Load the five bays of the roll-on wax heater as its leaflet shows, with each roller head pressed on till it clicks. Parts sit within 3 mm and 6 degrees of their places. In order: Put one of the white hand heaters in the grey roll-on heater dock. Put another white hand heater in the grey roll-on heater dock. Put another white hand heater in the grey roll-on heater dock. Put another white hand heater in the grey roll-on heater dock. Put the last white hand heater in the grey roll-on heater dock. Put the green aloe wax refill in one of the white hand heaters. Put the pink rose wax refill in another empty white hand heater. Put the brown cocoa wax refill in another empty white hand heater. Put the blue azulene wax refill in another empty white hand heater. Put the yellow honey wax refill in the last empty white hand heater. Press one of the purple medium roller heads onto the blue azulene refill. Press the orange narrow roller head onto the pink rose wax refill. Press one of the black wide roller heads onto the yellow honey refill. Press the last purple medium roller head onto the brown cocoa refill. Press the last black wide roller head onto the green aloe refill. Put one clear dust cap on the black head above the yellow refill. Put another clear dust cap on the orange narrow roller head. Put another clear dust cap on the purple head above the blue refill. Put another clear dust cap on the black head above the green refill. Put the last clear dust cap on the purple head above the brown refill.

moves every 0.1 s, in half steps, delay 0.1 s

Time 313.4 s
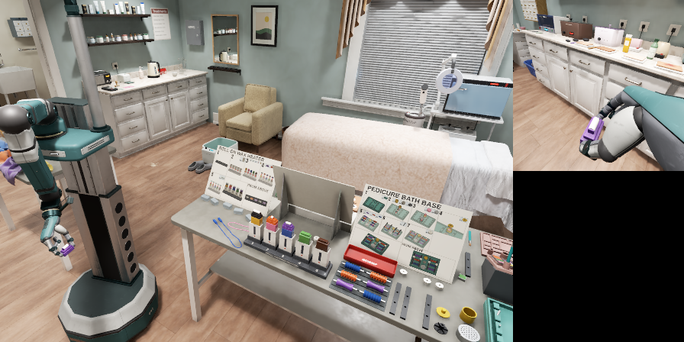C528 R310711473554583487474502403025t517519624i515574625m506545563e295584487

Rt501526493 B514500505
B510500504
B506500504
hold
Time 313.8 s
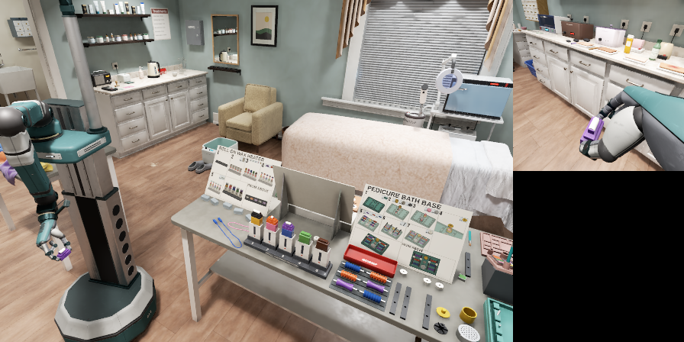C528 R310711469554583487475502403025t517519624i515574625m506545563e294584483

hold
hold
hold
hold
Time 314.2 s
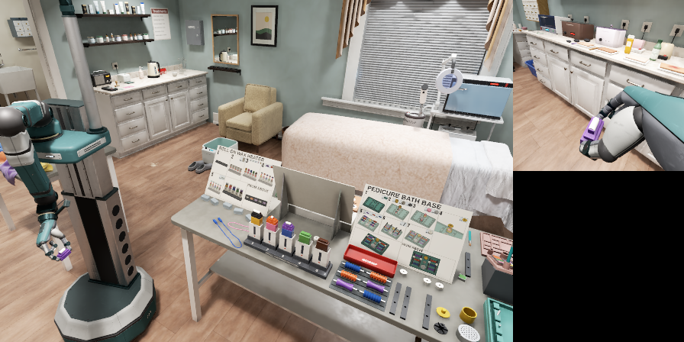C528 R310711469554583487476501403025t517520624i515574625m506545563e295584483

hold
B501500503
Rt500526493 B505500509
B510500519
